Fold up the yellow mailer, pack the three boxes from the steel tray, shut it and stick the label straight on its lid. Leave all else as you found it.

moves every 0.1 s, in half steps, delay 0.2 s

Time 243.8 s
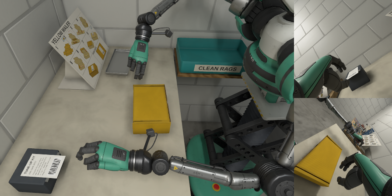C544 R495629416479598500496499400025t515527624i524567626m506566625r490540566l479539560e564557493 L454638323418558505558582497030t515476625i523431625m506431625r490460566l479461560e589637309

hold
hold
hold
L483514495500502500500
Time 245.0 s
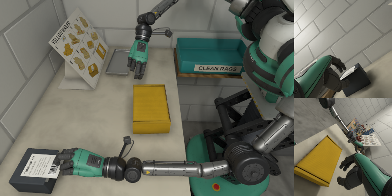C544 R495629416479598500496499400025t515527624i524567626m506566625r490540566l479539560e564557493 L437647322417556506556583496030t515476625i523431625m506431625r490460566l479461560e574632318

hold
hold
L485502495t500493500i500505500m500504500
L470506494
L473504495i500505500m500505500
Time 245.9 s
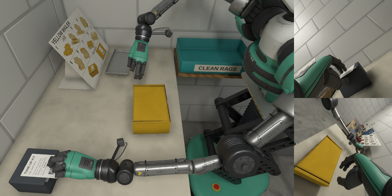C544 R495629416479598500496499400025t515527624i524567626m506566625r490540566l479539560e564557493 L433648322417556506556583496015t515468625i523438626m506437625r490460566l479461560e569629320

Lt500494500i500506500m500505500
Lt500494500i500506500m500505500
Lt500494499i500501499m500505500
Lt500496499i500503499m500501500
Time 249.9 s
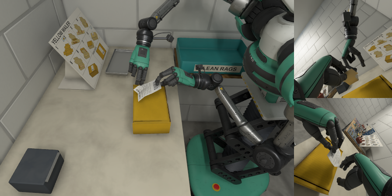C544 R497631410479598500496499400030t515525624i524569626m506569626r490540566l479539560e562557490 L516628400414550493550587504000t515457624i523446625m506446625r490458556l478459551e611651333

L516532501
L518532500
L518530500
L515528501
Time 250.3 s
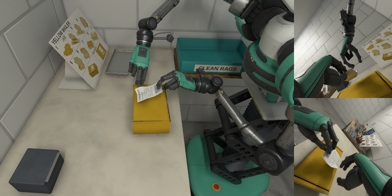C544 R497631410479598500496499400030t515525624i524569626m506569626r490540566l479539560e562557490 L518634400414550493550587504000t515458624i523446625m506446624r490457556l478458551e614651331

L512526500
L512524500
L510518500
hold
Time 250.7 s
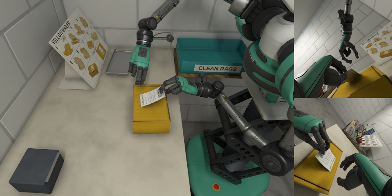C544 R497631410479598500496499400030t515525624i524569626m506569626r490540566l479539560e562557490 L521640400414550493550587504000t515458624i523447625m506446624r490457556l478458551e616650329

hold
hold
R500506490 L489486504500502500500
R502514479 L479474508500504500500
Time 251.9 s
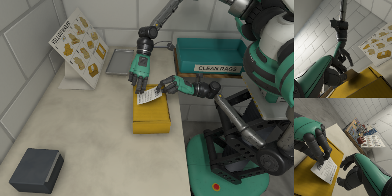C544 R497637401479598500496499400030t515525624i524569626m506569626r490540566l479539560e558559483 L518640403413550497550587502000t515458624i523447625m506446624r490457556l478458551e614650330

hold
hold
R500508500 L500500498
R500516500
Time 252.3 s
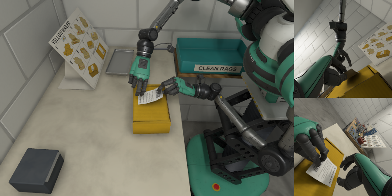C544 R497638401479598500496499400030t515525624i524569626m506569626r490540566l479539560e557559482 L519641403413550497550587502000t515458624i523447625m506446624r490457556l478458551e614650330

R500522500
R500522500
R500524500
R500524500 L500498498
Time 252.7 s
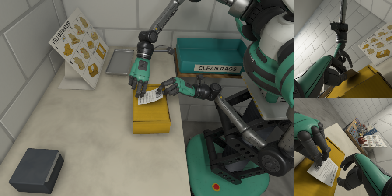C544 R497641401479598500496499400030t515525624i524569626m506569626r490540566l479539560e557561482 L519641402413550497550587502000t515458624i523447625m506446624r490457556l478458551e614650329

R500522500
R500522502
R500518502
R500514502
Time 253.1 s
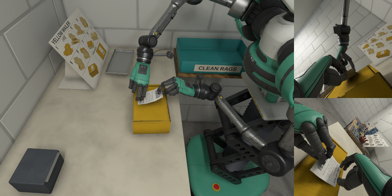C544 R497645400479598500496499400030t515525624i524569626m506569626r490540566l479539560e556563481 L518641402414550497550587502000t515458624i523447625m506446624r490457556l478458551e614650329

R500508500
hold
L500500502
hold
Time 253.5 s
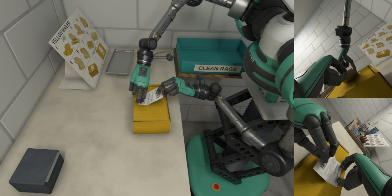C544 R497647400479598499496498400029t515525624i524569625m506569626r490540566l479539560e556564481 L518641402413550497550587502000t515458624i523446625m506446624r490457556l478458551e614650329

hold
hold
hold
Ri500502500
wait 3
R500502500
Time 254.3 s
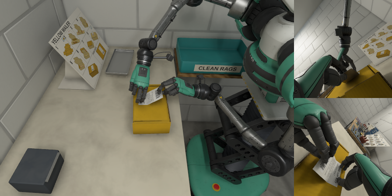C544 R497647400479598499496498400029t515525624i524569625m506569626r490540566l479539560e556564482 L518641402413550497550587502000t515458624i523446625m506446624r490457556l478458551e614650329

Ri501502501
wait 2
Lt501495499i499503499m500502499
R500504502 Lt500499500i500501500m500501500
Ri500503501 Lt500501500i500499500m500499500
Lt500502500i500498500m500498500
Lt500502500i500497500m500497500
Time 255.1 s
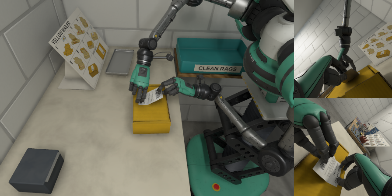C544 R497647401479598499496498400029t515525624i524569625m506569626r490540566l479539560e556564482 L519641402413550497550587502000t515459624i524446625m506446625r490457556l478458551e614650329

R500504500 Lt500503500i500497500m500496500
Lt501511500i500492500m500491501r500500503l501502502
Lt501517499i500490500m500489501r500501504l500501503
Lt501517499i500491500m500492501r500503504l501502506
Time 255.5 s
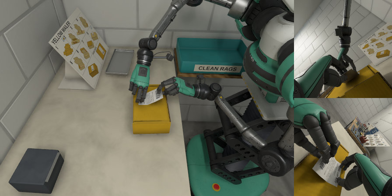C544 R497647401479598499496498400029t515525624i524569626m506569626r490540566l479539560e556564482 L519641402413550497550587501006t514463624i523442625m506441625r490458557l478458551e614650329

Lt501512498r500502505l500500504
Lt500507499r500500504l500500502
Lt500503500r500500504l500500502
Ri500504500 Lt500500501r500500502
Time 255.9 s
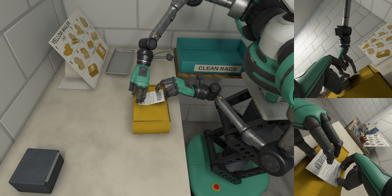C544 R497647401479598499496498400029t515525624i524569626m506569626r490540566l479539560e556564482 L518642402413550497550587502033t515480623i523433625m506433625r490460563l478460556e614650329

Lt500498501r500500502
R500502500 Lt500496500l500500501
R500502500 Lt501495500
Lt501495500r500500501
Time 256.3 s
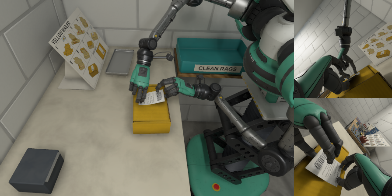C544 R497647401479598499496498400030t515525624i524570625m506569626r490540566l479539560e556564482 L518641402413550497550587501031t515479624i523433625m506433625r490460565l478460558e614650329

R500504500 Lt501496500
Ri501502501 Lt500497500l501501501
Lt500497500
hold
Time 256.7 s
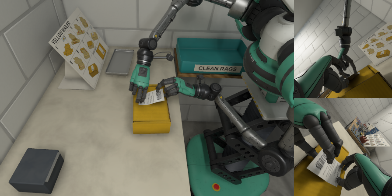C544 R497647401479598499496498400030t515525624i524570625m506569626r490540566l479539560e556564481 L519641402413550497550587502026t515474624i523433625m506433625r490460566l478460559e614650329

Ri500502501 L512496500
L529492501t501500501
L541488502
R500504502 L545486501
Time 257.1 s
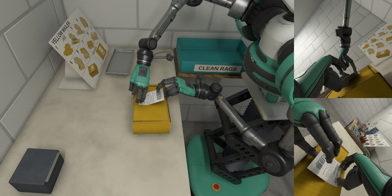C544 R497647400479598499496498400030t515525624i524570626m506569626r490540566l479539560e556564482 L521641402413550497550587501025t515473624i523433625m506433625r490460566l479461560e615650329

R500504502i500501500 L533490502
L515496501
Ri501499500 Lt500501500
Ri501499500
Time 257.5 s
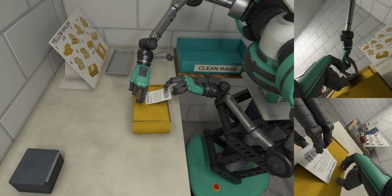C544 R497647401479598499496498400030t515525624i523571626m506569626r490540566l479539560e556564482 L527639403413550497550587501025t516473625i523433625m506433625r490460566l479461560e619650328

Lt499501499
hold
Ri500498499
hold
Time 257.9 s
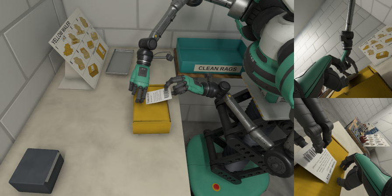C544 R497647400479598499496498400030t515525624i524571626m506569626r490540566l479539560e556564481 L527639403413550497550587502026t515474624i523433625m506433625r490460566l479461560e619650328

hold
R500488502 L498492500
R500472502 L494486499e489498498
R499462504497498496500 L480486500
R499464506492494491500 L467492498t500500501
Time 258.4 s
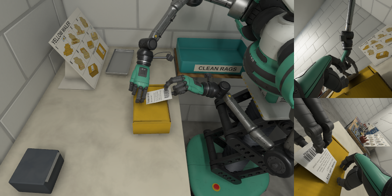C544 R497646401479598499496499400029t515525624i524569625m506569626r490540566l479539560e556563482 L527638403413550497550587502026t515474624i523433625m506433625r490460566l479461560e618650328

R500476510490492490500 L456498496
R498486511490492490500 L458504496
R499494506495494493500 L475512497
L496520499
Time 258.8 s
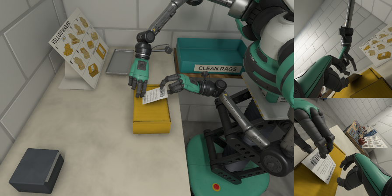C544 R497640402484599494500494400029t515525624i524569625m506569626r490540566l479539560e557566485 L520637402413550497550587502026t515474625i523433625m506433625r490460566l479461560e614650329

L508520498
L510518500
hold
Lt500500499
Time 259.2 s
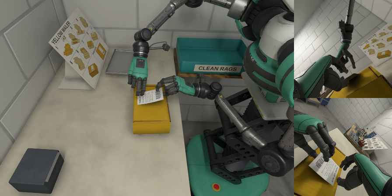C544 R497640402486599492502492400029t515525624i524569625m506569626r490540566l479539560e557567485 L519640402413550497550587502026t515474625i523433625m506433625r490460566l479461560e614650329

hold
R500500500
hold
hold
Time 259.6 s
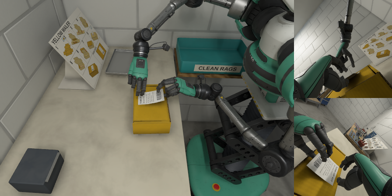C544 R497640402486599492502492400029t515525624i524569625m506569626r490540566l479539560e557567485 L519641402413550497550587501026t515474624i523433625m506433625r490460566l479461560e614650329

R502514500
R502528502
R502536502
R502534500
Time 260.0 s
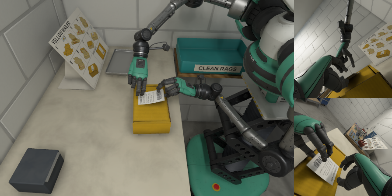C544 R497642402487599492502492400029t515525624i524569625m506569626r490540566l479539560e557568485 L519641402413550497550587502026t515474624i523433625m506433625r490460566l479461560e614650329

R502528500 Lt500500501
R502522500
hold
R500512500t500499500
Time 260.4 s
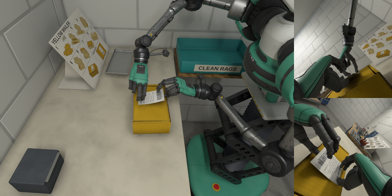C544 R498647402486599492501492400029t515525624i524569625m506569626r490540566l479539560e556571485 L519641402413550497550587502026t515474624i523433625m506433625r490460566l479461560e614650329

hold
hold
Rt501498501
hold
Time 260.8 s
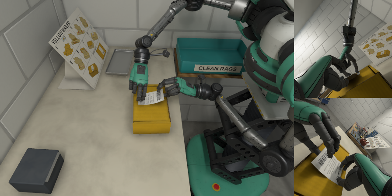C544 R498647402486599493501493400029t515525624i524569625m506569626r490540566l479539560e556571484 L520641402413550497550587502026t515474625i523433625m506433625r490460566l479461560e614650329

R500512500
hold
hold
Rt501497501
R500514500
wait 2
R500514500502500500500t501497501
R500516498510502500500
R500516498512502500500t501496501
hold
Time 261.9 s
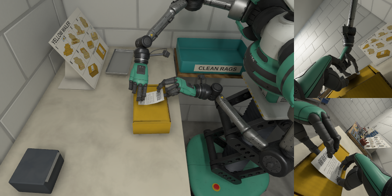C544 R497647402486599494501494400029t515525624i524569625m506569626r490540566l479539560e556569483 L520641402413550497550587501026t515474625i523433625m506433625r490460566l479461560e614650329

R500516502i500501501
hold
hold
hold
